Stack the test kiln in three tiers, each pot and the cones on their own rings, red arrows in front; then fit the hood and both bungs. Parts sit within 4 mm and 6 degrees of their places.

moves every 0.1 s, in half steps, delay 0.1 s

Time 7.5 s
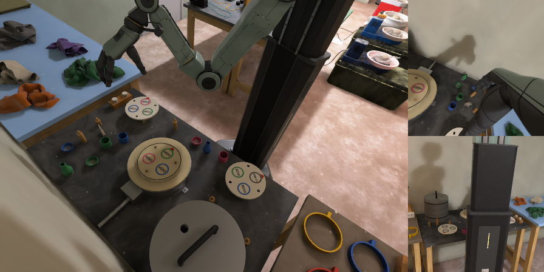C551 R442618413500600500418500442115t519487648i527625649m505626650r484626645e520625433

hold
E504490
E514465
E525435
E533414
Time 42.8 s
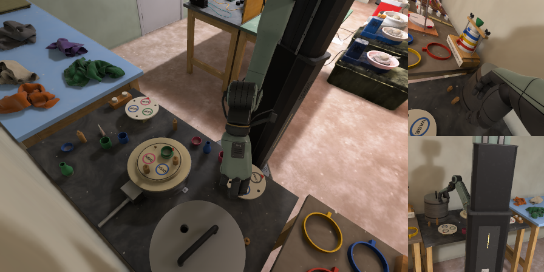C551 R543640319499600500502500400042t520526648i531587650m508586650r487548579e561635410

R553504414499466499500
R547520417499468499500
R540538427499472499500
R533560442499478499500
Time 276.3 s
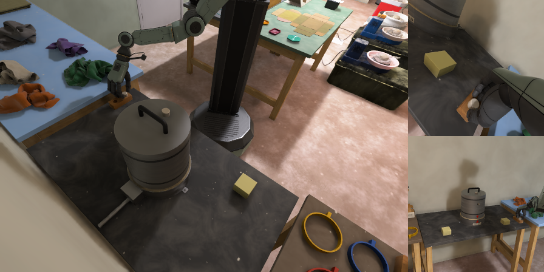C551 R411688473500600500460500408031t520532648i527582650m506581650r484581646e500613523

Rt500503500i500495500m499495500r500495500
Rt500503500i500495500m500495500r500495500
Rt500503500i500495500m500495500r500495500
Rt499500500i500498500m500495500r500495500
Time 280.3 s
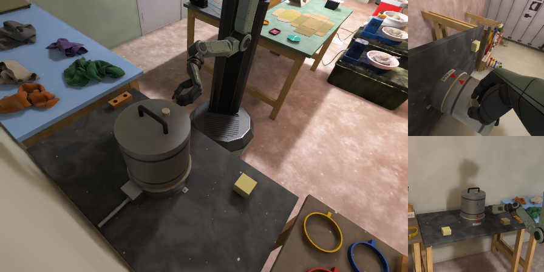C551 R492650420431528434571512431020t520536649i527575650m505574650r484569646e566637541

R548486449488484529500
R542488451488484529500
R534488452489484527500
R522490452489486521500
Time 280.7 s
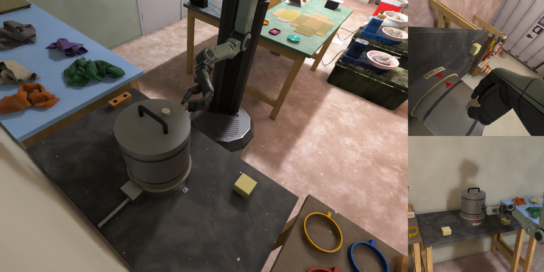C551 R502646409435507424575522438020t520536649i527575650m505574650r484569646e565637540

R512492453492490515500t502512497i500491497
R501494460
R494496469500498502500
R496498485
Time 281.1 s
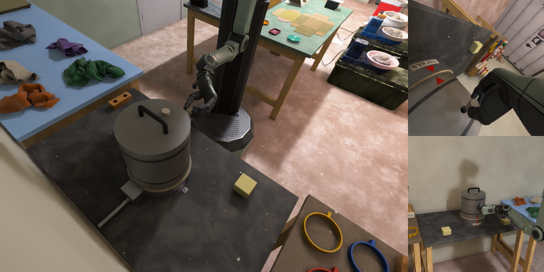C551 R503644399438500422576526440020t520536649i528575650m505574650r484569646e561637534

R498498498
hold
R500500500
hold
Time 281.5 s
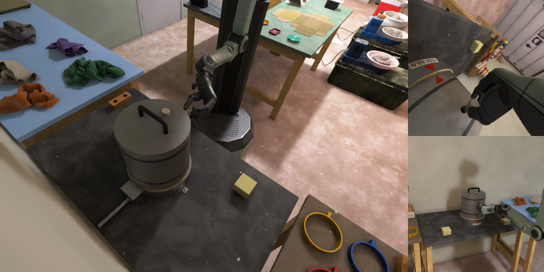C551 R503644399438500421576526440020t520536649i528575650m505574650r484569646e561637534

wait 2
R493502495
R487504488
R486504484
R486502484
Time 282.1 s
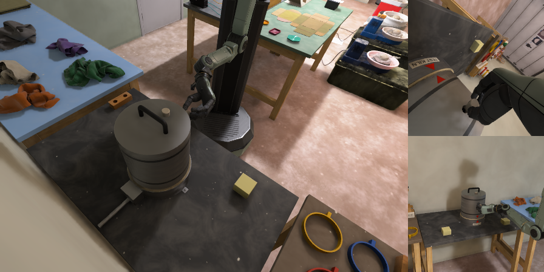C551 R501645397438500421576526440020t520536649i528575650m505574650r484569646e559637531

R488502486
R488500484
R488500484
R488500484
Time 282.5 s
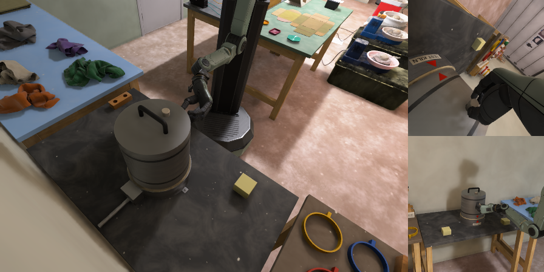C551 R498645394438500421576526440020t520536649i528575650m505574650r484569646e557636527

R490500487
R491500489t501509498i499493498m500498500
R495500493t500503500i500498500m500499500
Rt500499500i500501500m500500499
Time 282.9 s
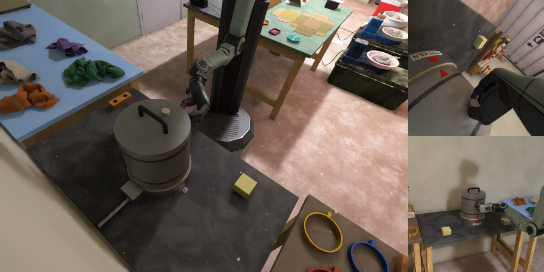C551 R496645391438500421576526440020t520535649i527575650m505574650r484569646e555636525

R498500498m500501500r500501500
Ri500501500m500501500r500502500
Rt500499500i500501500m500502500r500502500
Rt500497500i500503500m500504500r500504500
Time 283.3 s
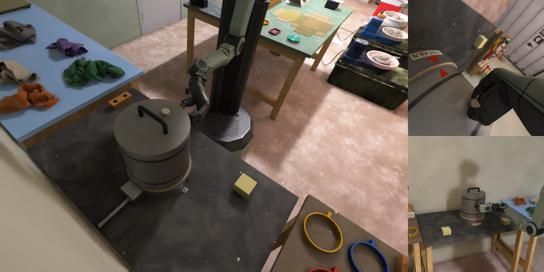C551 R496645391438500421576526440023t520534649i527577650m505575650r484570646e555636525

Rt500493500i500507500m500508500r500508500
R502500500t500492500i500509500m500509500r500513500
R509500511t500496500i500506500r500511500
R515500522r500507500
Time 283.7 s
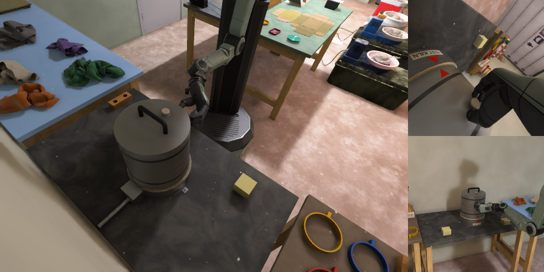C551 R496645391438500421576526440039t520527649i528585650m505584650r484582646e556636526

R524500531
R532498538
R535496544
R535494544
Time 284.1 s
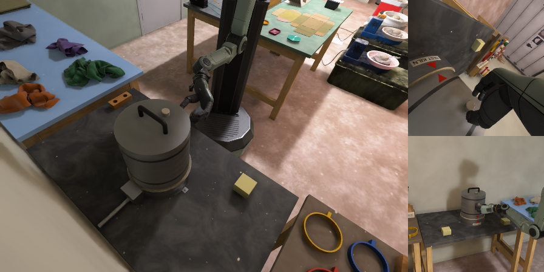C551 R502645399438500421576526441040t520526649i528586650m505585650r484586646e562637534

R535492544
R535490544
R526492533
R516496520
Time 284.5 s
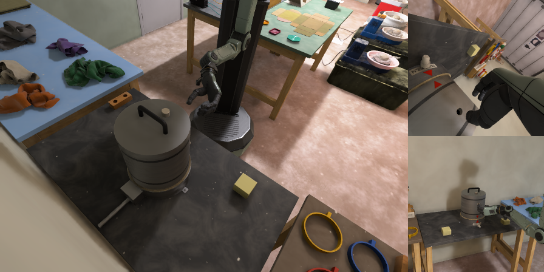C551 R510643409438501421576526441040t520526649i528586650m505585650r484586646e568637544

R507498509
hold
hold
hold
